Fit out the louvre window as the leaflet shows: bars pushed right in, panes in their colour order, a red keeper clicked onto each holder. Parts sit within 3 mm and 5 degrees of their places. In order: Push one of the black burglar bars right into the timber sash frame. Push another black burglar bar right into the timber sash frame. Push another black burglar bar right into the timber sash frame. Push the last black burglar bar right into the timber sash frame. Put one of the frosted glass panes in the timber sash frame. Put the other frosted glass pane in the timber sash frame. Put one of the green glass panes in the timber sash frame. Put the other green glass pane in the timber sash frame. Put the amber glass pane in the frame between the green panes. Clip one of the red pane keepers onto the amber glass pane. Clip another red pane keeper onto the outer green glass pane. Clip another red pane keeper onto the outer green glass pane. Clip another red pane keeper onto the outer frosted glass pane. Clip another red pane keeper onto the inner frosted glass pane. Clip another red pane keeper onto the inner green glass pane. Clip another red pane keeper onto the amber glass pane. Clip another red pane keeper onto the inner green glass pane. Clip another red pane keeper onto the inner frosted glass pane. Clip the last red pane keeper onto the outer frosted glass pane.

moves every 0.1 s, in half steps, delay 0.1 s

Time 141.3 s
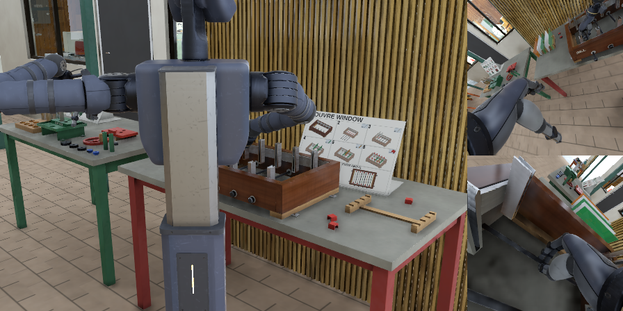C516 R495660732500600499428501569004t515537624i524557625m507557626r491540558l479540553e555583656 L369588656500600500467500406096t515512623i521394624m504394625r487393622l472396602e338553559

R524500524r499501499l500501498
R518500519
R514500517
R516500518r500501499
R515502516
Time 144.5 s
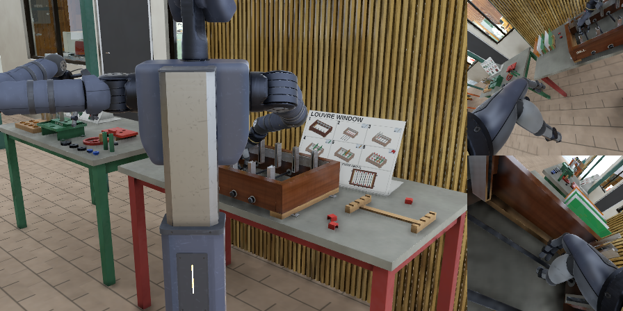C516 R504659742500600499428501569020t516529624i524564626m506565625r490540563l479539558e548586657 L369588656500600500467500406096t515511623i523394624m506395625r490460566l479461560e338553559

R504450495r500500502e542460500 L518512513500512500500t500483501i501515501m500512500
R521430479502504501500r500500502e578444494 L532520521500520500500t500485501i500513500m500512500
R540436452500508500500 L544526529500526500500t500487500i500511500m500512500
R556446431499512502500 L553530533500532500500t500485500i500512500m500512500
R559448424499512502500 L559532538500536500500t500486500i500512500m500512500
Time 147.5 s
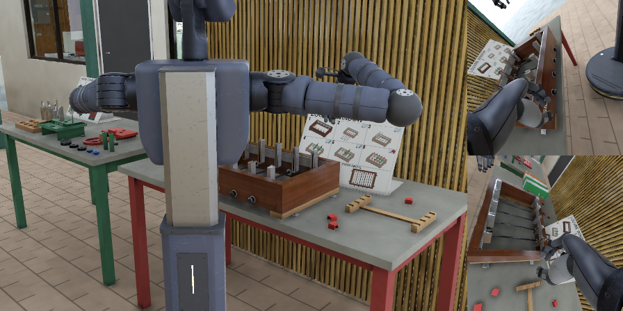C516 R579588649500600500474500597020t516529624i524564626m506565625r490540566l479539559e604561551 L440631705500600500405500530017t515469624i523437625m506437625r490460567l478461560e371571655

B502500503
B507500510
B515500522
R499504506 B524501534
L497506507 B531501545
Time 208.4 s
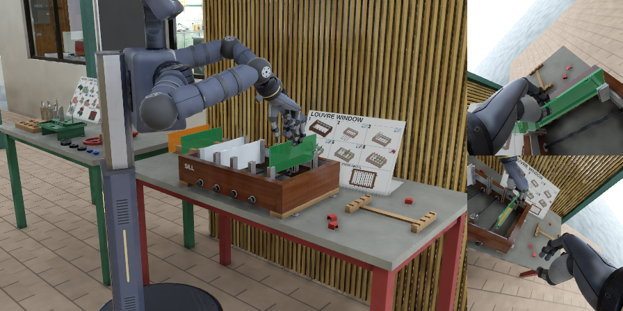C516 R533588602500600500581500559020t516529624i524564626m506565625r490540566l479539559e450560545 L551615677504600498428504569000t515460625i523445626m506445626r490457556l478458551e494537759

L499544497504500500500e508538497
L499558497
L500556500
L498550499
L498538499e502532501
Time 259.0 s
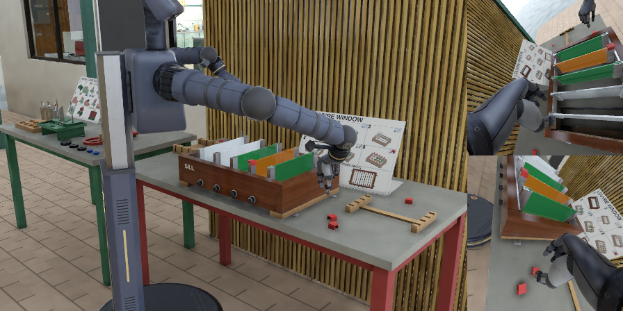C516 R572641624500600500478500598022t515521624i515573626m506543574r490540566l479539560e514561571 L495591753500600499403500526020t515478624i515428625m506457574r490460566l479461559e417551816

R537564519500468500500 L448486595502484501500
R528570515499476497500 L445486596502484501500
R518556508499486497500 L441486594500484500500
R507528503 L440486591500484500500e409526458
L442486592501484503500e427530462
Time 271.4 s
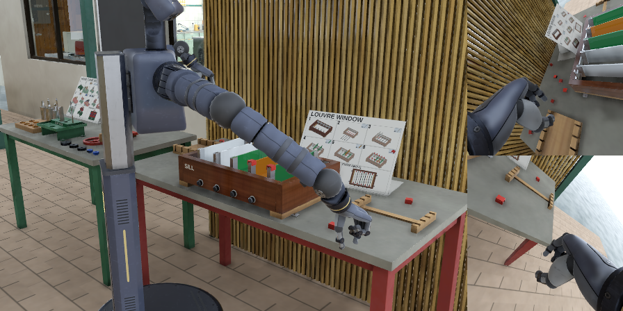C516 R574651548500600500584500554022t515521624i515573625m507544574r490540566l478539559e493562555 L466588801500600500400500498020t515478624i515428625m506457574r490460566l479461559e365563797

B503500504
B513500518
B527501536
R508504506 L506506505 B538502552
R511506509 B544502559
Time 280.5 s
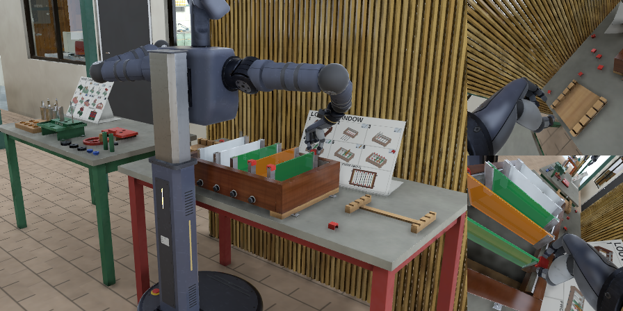C516 R575630702501600499430502571009t516529624i517560625m507545563r490542556l478541551e574551619 L439588833500600500413500450020t515478624i515428625m506457574r490460566l479461559e354562782

R503506499
R503494499
R501492498
R500494500t504534485i506467483r500501500
hold
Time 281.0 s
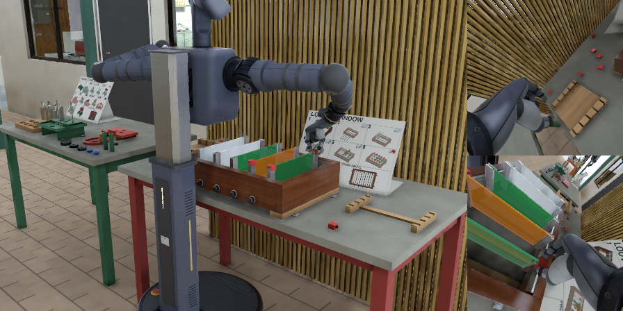C516 R575630702500600499429501571009t516529624i516561625m507545563r490542556l478541551e573551619 L440588834500600500413500450020t515478624i515428625m506457574r490460566l479461559e354563782

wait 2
Rt503526491i505474489
Rt501509498i502491497
Rt500499500i500501500
Rt500498500i500502500
Rt500497500i499503500
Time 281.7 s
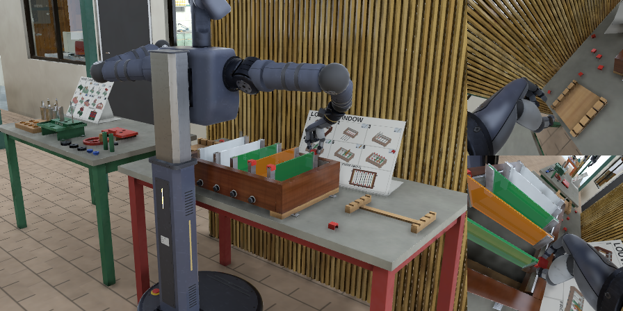C516 R575629702501600499429501571011t515528624i516562625m507545563r490543556l478541551e573551619 L440588834500600500413500450020t515478624i515428625m506457574r490460566l479461559e354563782

Rt500497500i500503500
Rt500495500i500507500m500498503r500498503l500500503
Rt500496500m500499503r500499503l500499503
Rt500498500m500498507r500498507l501498506
Rm499499507r500500504l500499504
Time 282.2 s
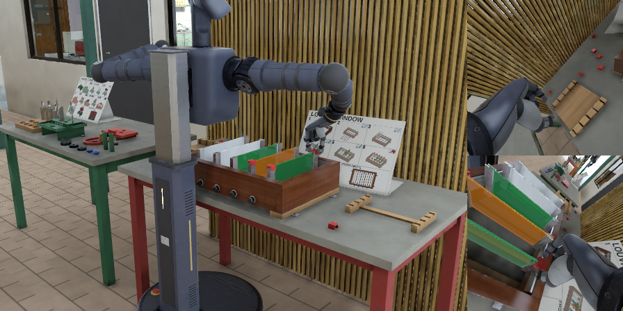C516 R575629702501600499429502571019t515522624i515569625m507544565r490542558l478541553e573551619 L440588834500600500413500450020t515478624i515428625m506457574r490460566l479461559e354563782

R500496500t500499500i500502500m499500506r500500502l500500503
R499466506500504500500m500501504r500500502l500500502
R497438516500508500500
R490442542500518500500r500500502
R482466569500530500500r500500502l501500501
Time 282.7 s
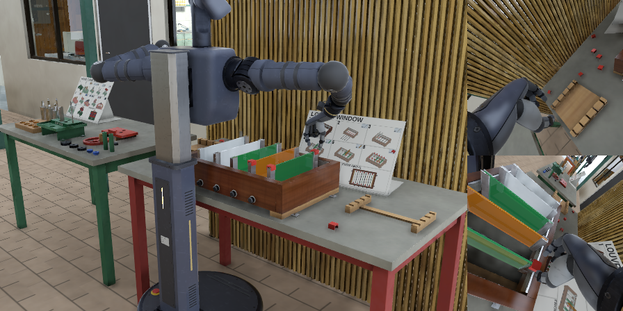C516 R575622704501600499431502573022t515521624i515572625m506544573r490541564l478540558e572549618 L440588834500600500413500450020t515478624i515428625m506457574r490460566l479461559e354563782

R480488581500536500500
R481502584500538500500r500499501l501500501
R479508583502538501500r500499501
R479508583502538501500e535548549
R479508583501538498500e535550562
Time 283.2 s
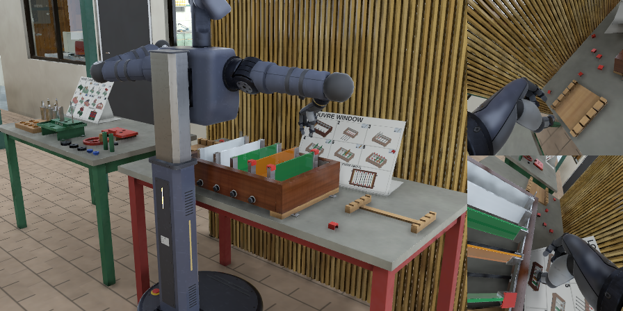C516 R570618724500600498457502590022t515521624i515572625m507544574r490540566l479539559e579560626 L440588834500600500413500450020t515478624i515428625m506457574r490460566l479461559e354563782

R479506583501538498500
R479508583502540501500
R479508583502538501500
R479508583501538498500
R479508583501538498500
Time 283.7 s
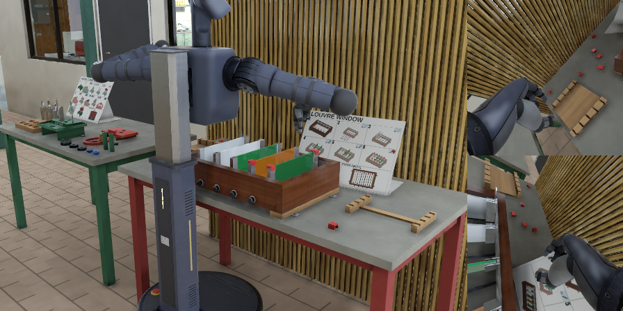C516 R565619745500600499488501599022t515521624i515572625m507544574r490540566l479539559e588575646 L440588834500600500413500450020t515478624i515428625m506457574r490460566l479461559e354562782

R479508583501538498500
R479508583500538500500
R480508581500540500500
R480508581501538498500
R478514582501538498500
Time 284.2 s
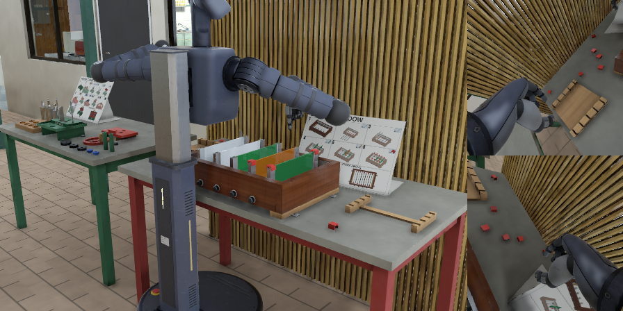C516 R558620769499600499527501596022t515521624i515572625m507544574r490540566l479539559e588589675 L440588834500600500413500450020t515478624i515428625m506457574r490460566l479461559e354562782

R478520582500538500500
R479530583500538500500
R480544581501536498500e456520592
R482566573501532498500e452524575
R485582561501528498500e451530559
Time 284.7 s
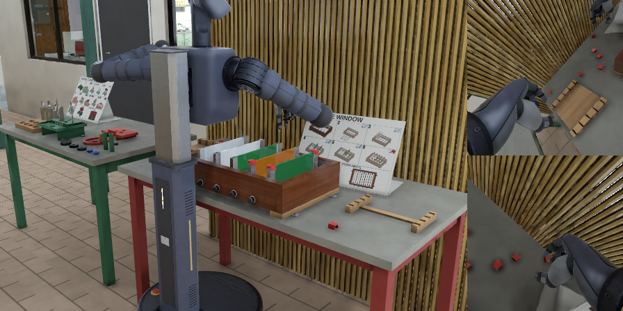C516 R553627792500600499559501581022t515521624i515572625m507544574r490540566l479539559e578597703 L440588834500600500413500450020t515478624i515428625m506457574r490460566l479461559e354562782

R488598545500522500500e455534536
R494604528502514501500
R499598513
R499582502501502498500
R501550498
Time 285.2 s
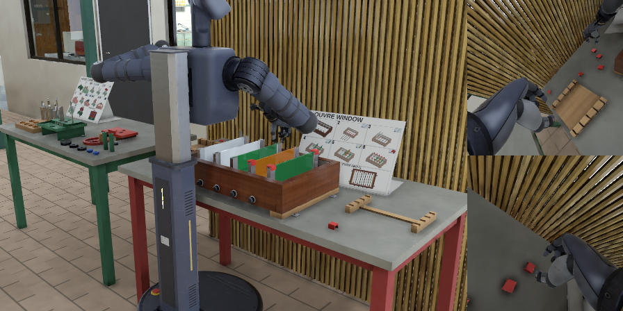C516 R550650803500600500572500570022t515521624i515572625m507544574r490540566l479539559e566606712 L440588834500600500413500450020t515478624i515428625m506457574r490460566l479461559e354563782

hold
hold
hold
hold
R501522498
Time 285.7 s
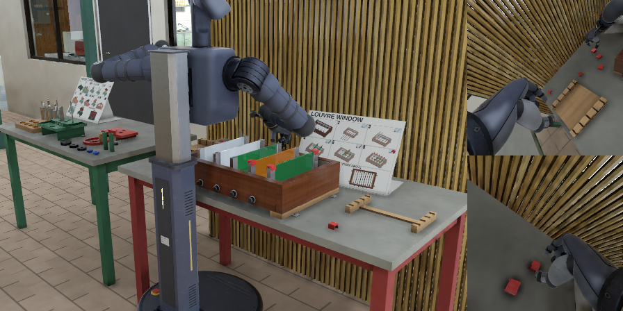C516 R550656803500600500572500569022t515521624i515572625m507544574r490540566l479539559e565608711 L440588834500600500413500450020t515478624i515428625m506457574r490460566l479461559e354563782

R501538498499500502500
R501540498
R500532500e498502499
R500530500
R500524500
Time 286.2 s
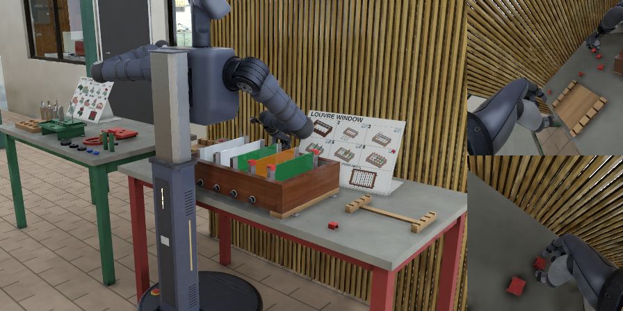C516 R550664803500600500572500569022t515521624i515572625m507544574r490540566l479539559e563610711 L440588834500600500413500450020t515478624i515428625m506457574r490460566l479461559e354563782

R500516500
R500506500
hold
Rt500504500i500496500
Rt500505500i500495500
Rt500505500
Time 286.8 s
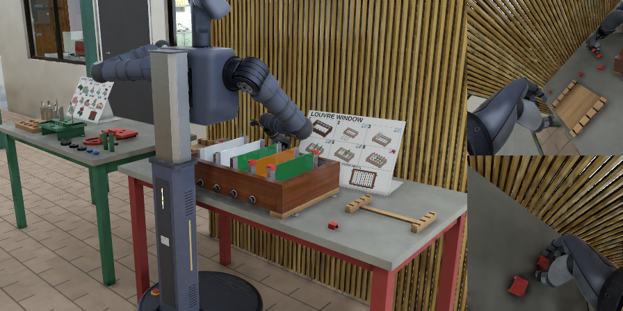C516 R550667803500600500572501569021t515522624i515572625m507544574r490540566l479539559e562611710 L440588834500600500413500450020t515478624i515428625m506457574r490460566l479461559e354563782

Rt500504500i500495500
Rt500504500i500495500
Rt500504500i500495500
Rt500504500i500495500
Rt500506498i500493498
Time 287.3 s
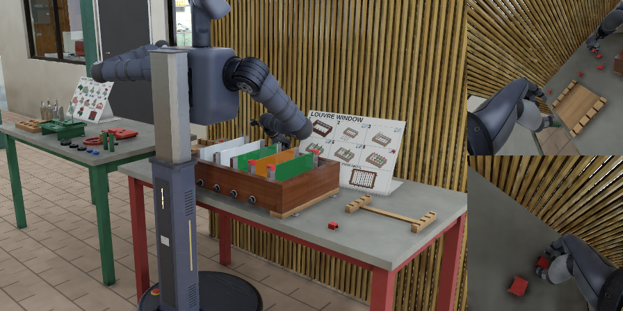C516 R550667803500600500572501569011t515528624i516564626m507544574r490540566l479539559e562611710 L440588834500600500413500450020t515478624i515428625m506457574r490460566l479461559e354563782

Rt502519494i503481493m500500498r500500497l500500498
Rt504531486i506470485m500500497
Rt504535484i507467483m500500497r500500497l501500497
Rm500500497r500500497
Rm500500497r500500497l501500498
Rm500500497r500500497l500500498
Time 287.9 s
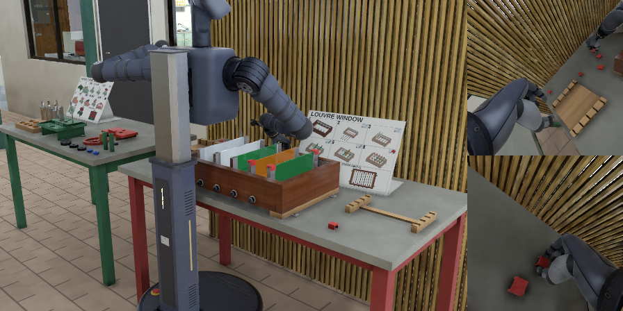C516 R550667803500600500572500569007t515531624i515562625m507544570r490540562l479539556e562611710 L440588834500600500413500450020t515478624i515428625m506457574r490460566l479461559e354563782

Rm500500497r500500497l500500498
R500498500
R494472495500492500500m500500497r500501497l500501498
R484446486502484501500
R476446476502474501500m500500497l500501498
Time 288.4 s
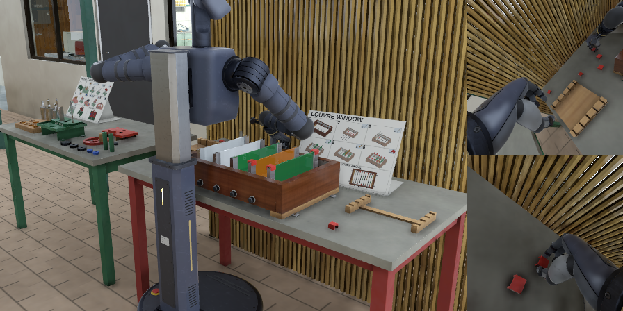C516 R549662802500600500569500572007t515531624i515562625m507544566r490540558l479540553e563610710 L440588834500600500413500450020t515478624i515428625m506457574r490460566l479461559e354563782

R470460469500464500500
R467466467498460499500m500501498r500501499l500501499e537476473
R469466468498462499500e536472475
R469466468499462502500e531474475
R467468467499462502500r499502499e529476476
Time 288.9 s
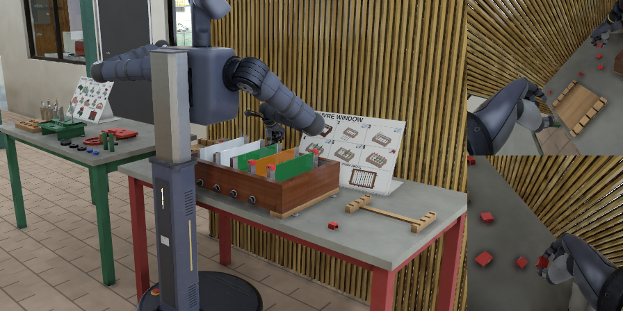C516 R541651794500600500542500591008t515531624i515562625m507545563r490541557l478542551e572605703 L440588834500600500413500450020t515478624i515428625m506457574r490460566l479461559e354562782

R467466467500460500500e529474480
R467466467500460500500
R467466467499462502500
R467466467499462502500
R468466470500462500500
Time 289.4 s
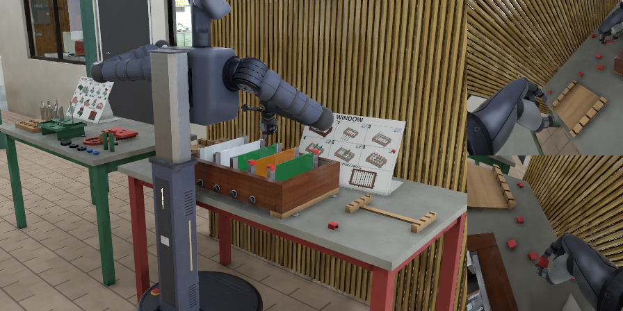C516 R533642786500600500510500599008t515531624i515562625m507545563r490543556l478542551e579599697 L440588834500600500413500450020t515478624i515428625m506457574r490460566l479461559e354563782

R466466469500462500500
R467466467499462502500
R467466467499460502500
R469466468498460499500
R467466467498462499500
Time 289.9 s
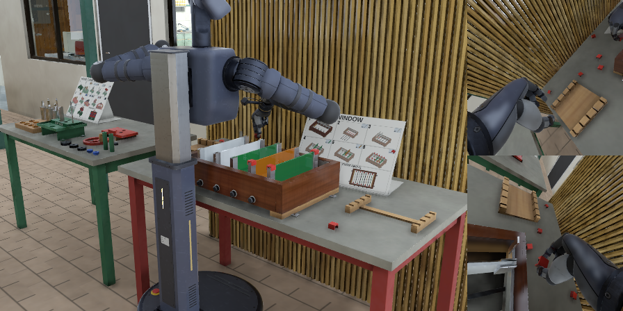C516 R523631776500600500470500596008t515531624i515562625m507545563r490543556l478542551e584592694 L440588834500600500413500450020t515478624i515428625m506457574r490460566l479461559e354563782

R467466467499462502500
R469466468499462502500e513464506
R469466468500462500500e513460510
R468472470500462500500e508470510
R470492473499466502500
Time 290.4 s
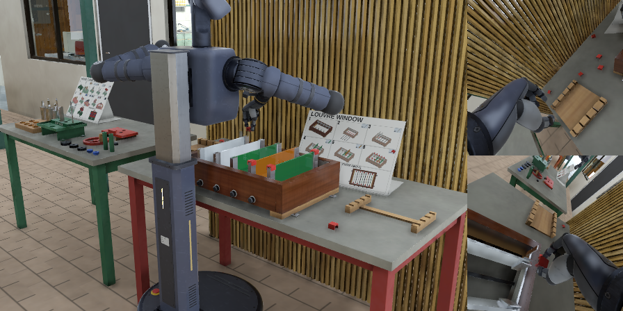C516 R514621767501600500439500579008t515531624i515562625m507545563r490543556l478542551e588583695 L440588834500600500413500450020t515478624i515428625m506457574r490460566l479461559e354563782

R479510479499474502500
R488514488
R497508497
hold
hold
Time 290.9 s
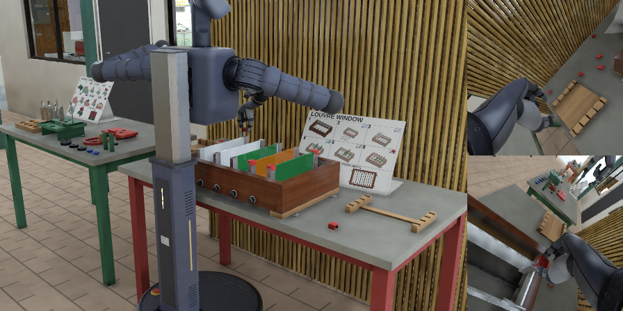C516 R510622764500600500427500569008t515531624i515562625m507545563r490543556l478542551e588583695 L440588834500600500413500450020t515478624i515428625m506457574r490460566l479461559e354562782

hold
R500518500497498501500
R502532501
R500532500
R500526500
R500524500
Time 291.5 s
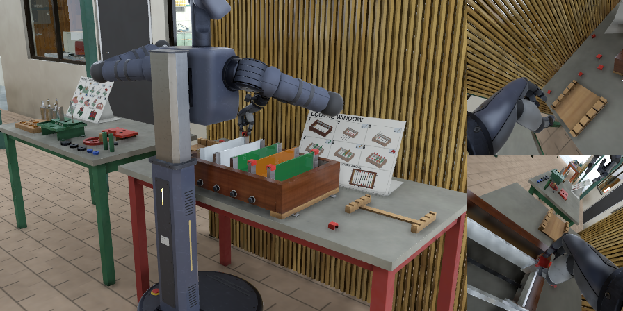C516 R510627764499600499427500568008t515531624i515562625m507545563r490543556l478542551e587585695 L440588834500600500413500450020t515478624i515428625m506457574r490460566l479461559e354562782

R500524500
R500524500
R501528498
hold
R503522499
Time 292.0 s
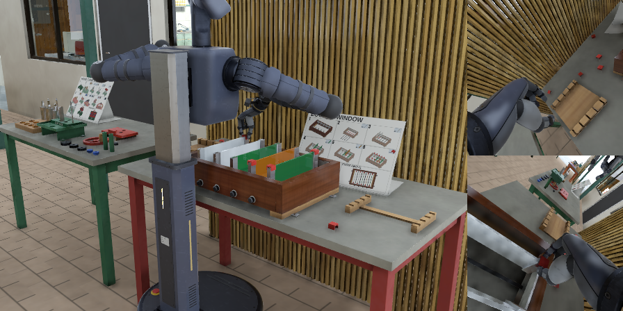C516 R510630764499600500427499568008t515530624i516561625m507545563r490543556l478542551e586587694 L440588833500600500413500450020t515478624i515428625m506457574r490460566l479461559e354562782

R503508499
R501494498
R501494498
hold
hold
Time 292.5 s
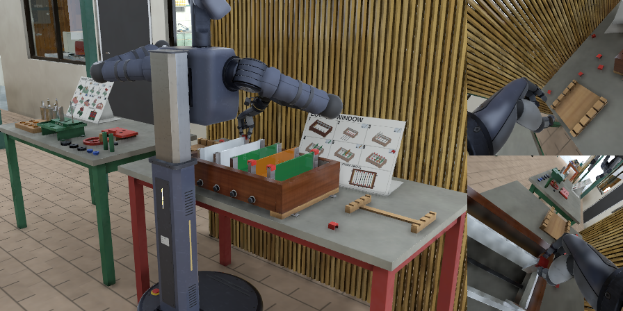C516 R510630764500600499427501568008t515530624i515561625m507545563r490543556l478542551e587587694 L440588834500600500413500450020t515478624i515428625m506457574r490460566l479461559e354563782

R501496498
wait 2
Rt502518494i503482493
Rt499500500i500499500
Rt500499500i500501500
Rt500497500i500502500
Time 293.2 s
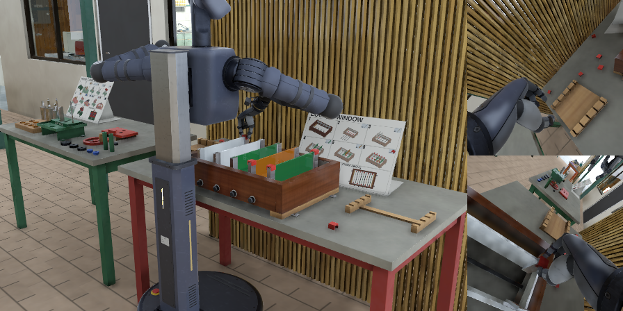C516 R510630764499600499427500568010t515529624i515563625m507545563r490543556l478542551e587587694 L440588834500600500413500450020t515478624i515428625m506457574r490460566l479461559e354562782

Rt500497500i500503500
Rt500493500i500506500m500500502r500499502l500499501
R500502500t500495500i500506500m500499506r501497503l500500503
Ri500504500r500498506l500499503
Rm499500506r500499504l501497504
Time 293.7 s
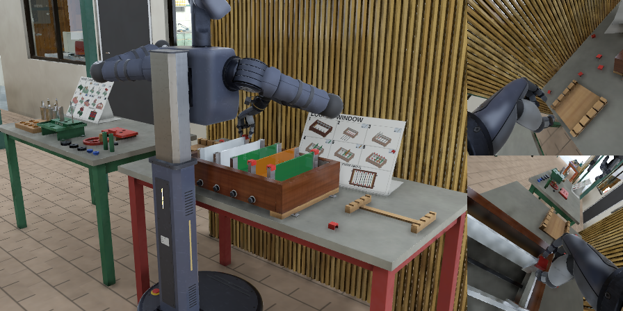C516 R510629764500600499427500568020t515523624i515570625m507544566r490541558l478541553e587586694 L440588834500600500413500450020t515478624i515428625m506457574r490460566l479461559e354562782

Rm499500506l501498505
R501482503t500498500i500502500r500500502
R499448506m500499503r500500502
R499440526500502500500r500500502l500500502
R497462560500506500500m500500501r500500502
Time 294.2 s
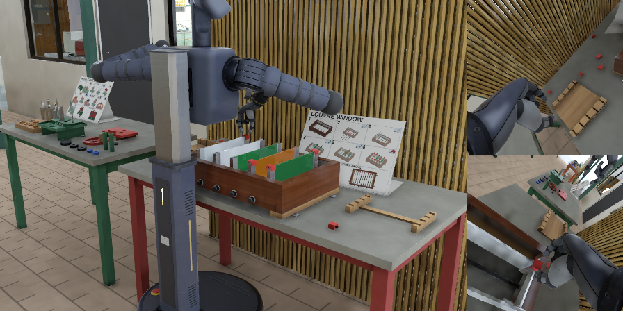C516 R510622765499600499427500568022t515521624i515573625m506543574r490540563l479539559e587584696 L440588834500600500413500450020t515478624i515428625m506457574r490460566l479461559e354562782

R496498586500508500500r500500502
R497532593500510500500r500500502
R498554591500510500500
R496560591503510499500
R496560591503508499500
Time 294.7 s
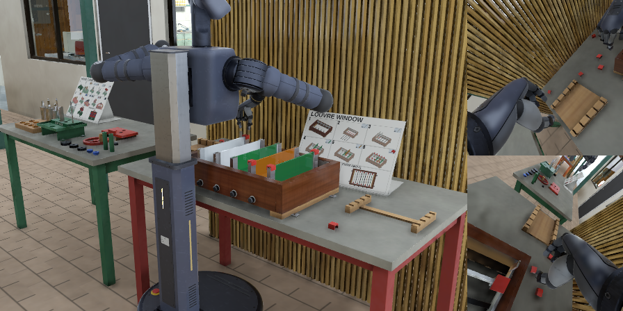C516 R509626788499600498433501574023t515521624i515573625m506544574r490540566l478539560e581584711 L440588834500600500414500450020t515478624i515428625m506457574r490460566l479461559e354562782

R496562591503508499500e455518554
R498562591503510499500e453514553
R498560591503510499500
R498560591503510499500
R498562590503510499500
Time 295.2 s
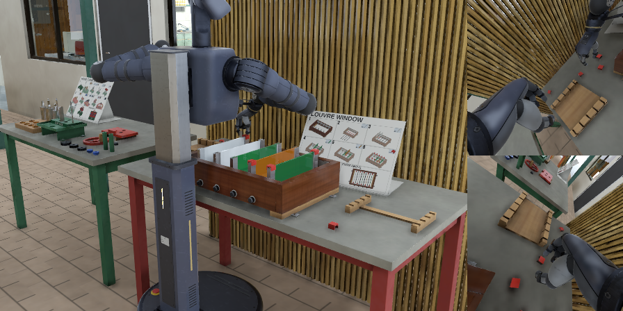C516 R508641813500600499439501579023t515521624i515573625m506544574r490540566l478539560e568590726 L440588834500600500413500450020t515478624i515428625m506457574r490460566l479461559e354563782

R498564576503508499500
R497568554
R499556530503502499500
R501528512
hold
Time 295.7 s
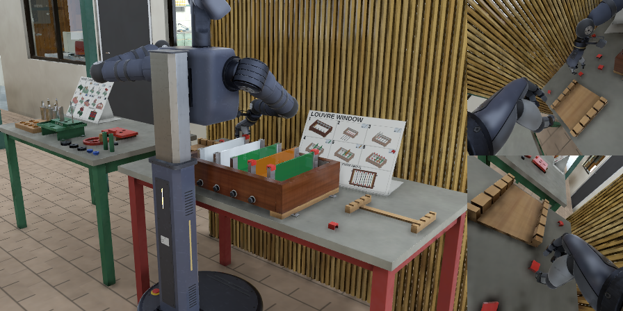C516 R507656828500600499443500582023t515521624i515573625m506544574r490540566l478539560e551595736 L440588834500600500413500450020t515478624i515428625m506457574r490460566l479461559e354563782

hold
hold
R500504500
hold
hold
hold
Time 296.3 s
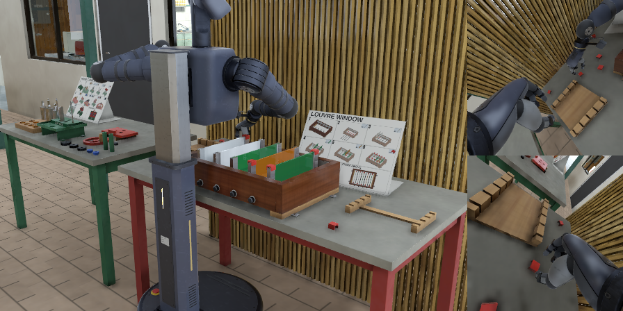C516 R507656828500600500443500582023t515521624i515573625m506544574r490540566l478539560e551595736 L440588834500600500413500450020t515478624i515428625m506457574r490460566l479461559e354563782

R500520500500502500500
R500538500
R500540500
R500532500
R500528500
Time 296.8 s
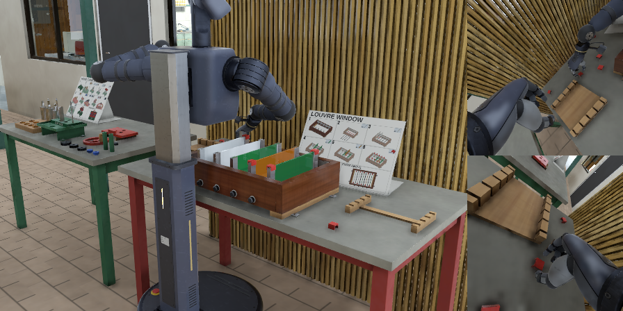C516 R507663828500600500444500583023t515521624i515573625m506544574r490540566l478539560e549598736 L440588834500600500413500450020t515478624i515428625m506457574r490460566l479461559e354563782

R500526500
R500516500
hold
hold
Rt500503501i500496500
Rt500504501i500495500
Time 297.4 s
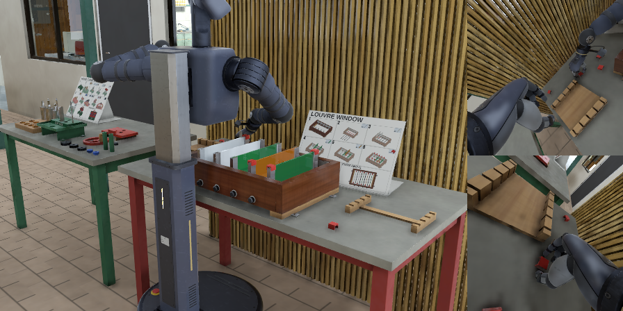C516 R507667828500600500444500583023t515521624i515573625m506544574r490540566l478539560e546600736 L440588834500600500413500450020t515478624i515428625m506457574r490460566l479461559e354563782

Rt500504500i500495500
Rt500505500i500495500
Rt500505500i500495500
Rt500504500i500495500
Rt500505500i500495500
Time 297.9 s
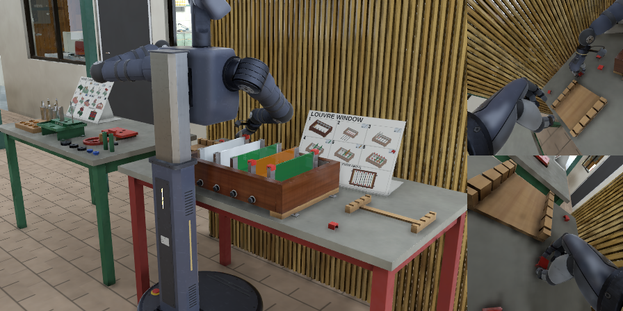C516 R507667828500600500444500583012t515528625i515565626m506544574r490540566l478539560e546600736 L440588834500600500413500450020t515478624i515428625m506457574r490460566l479461559e354563782

Rt500505500i500495500
Rt501507498i501492498l501500499
Rt502520493i503480492m500500497r500500497l501501498
Rt504532485i506468484l501500497
Rt504535484i507467483m500500497r500500497l501500497
Rt504536484i507467483m500500497r500500497l501500497
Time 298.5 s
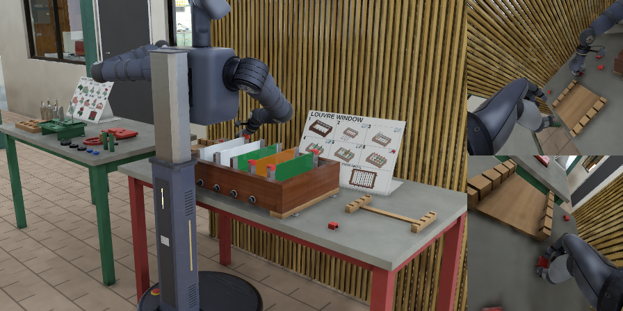C516 R507667828500600500444500583008t515530624i515562625m506544572r490540564l479539558e546600736 L440588834500600500413500450020t515478624i515428625m506457574r490460566l479461559e354563782

Rt504535484m500500497r500500497
Rm500500497r500500497l500500498
Rm500500497r500500497l500500498
hold
R500496500m500500497r500501497l500501498
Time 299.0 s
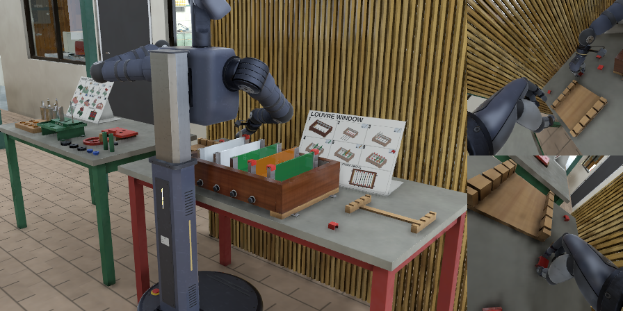C516 R507667828500600500444500583007t515531624i515562625m506544567r490540559l479539554e546600736 L440588834500600500413500450020t515478624i515428625m506457574r490460566l479461559e354563782

R501466494e527480499
R502432486500496500500m500500497e549466494
R504418462500492500500m500501498r500501499l500501499
R504422438499488502500
R506430419499484502500
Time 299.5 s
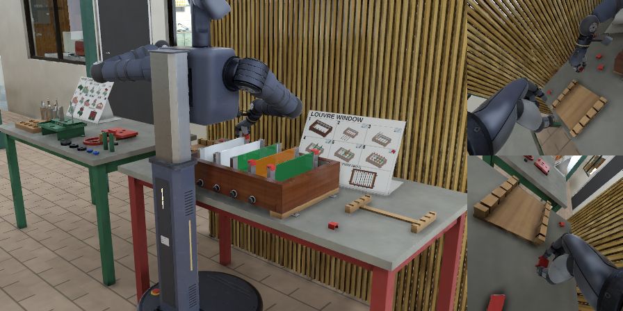C516 R508652822500600501440500580007t515531624i515562625m506545563r490541557l478541552e555595734 L440588834500600500413500450020t515478624i515428625m506457574r490460566l479461559e354563782

R506438410497480501500m500500499r499501499l500501499
R507440408498480499500
R505442408498480499500
R505442408497480501500
R506442410499480502500e549466450
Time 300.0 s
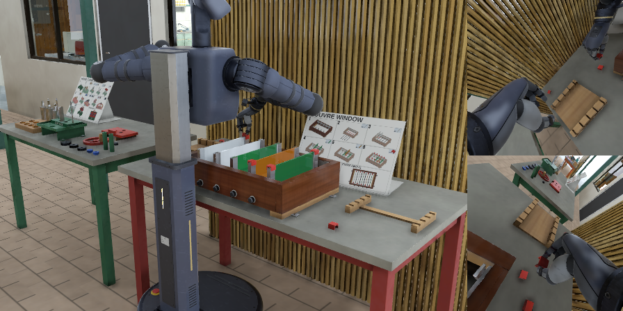C516 R509635798501600501428500569008t515531624i515562625m506545562r490542556l478542551e573589720 L440588834500600500413500450020t515478624i515428625m506457574r490460566l479461559e354563782

R507442408499480502500
R505442408498480499500
R505442408498480499500
R505446412497480501500
R504472425497484501500
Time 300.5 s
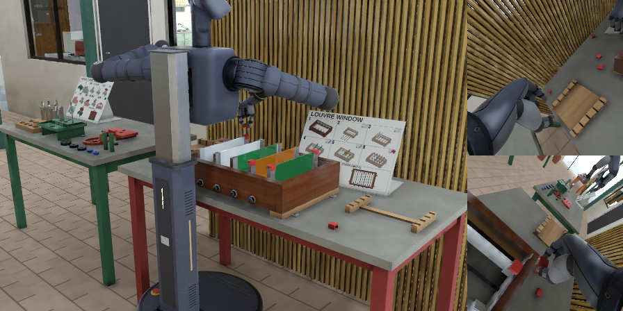C516 R511619773501600501416500555008t515531624i515562625m506545562r490542556l478542551e585581706 L440588834500600500413500450020t515478624i515428625m506457574r490460566l479461559e354563782

R504498444498488499500
R503508470497492501500
hold
R500502500
hold
